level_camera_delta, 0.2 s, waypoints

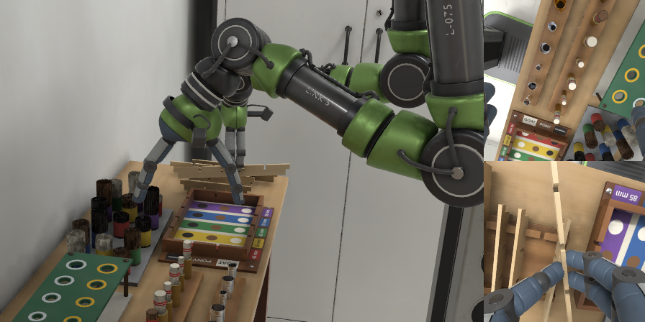R 10 595 1541, 3 100 -8, 16 -8 -98, 0, tips 0 -7 144, 12 8 146, -12 8 146. L -56 452 1043, 0 100 0, -99 0 -13, 126, tips 0 75 145, 12 -74 147, -12 -74 147. Base. Camera 675, 2 36 93, 100 -5 0

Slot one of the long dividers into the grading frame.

R506500475500476499500t500519490i500484492m500484492 L500500500
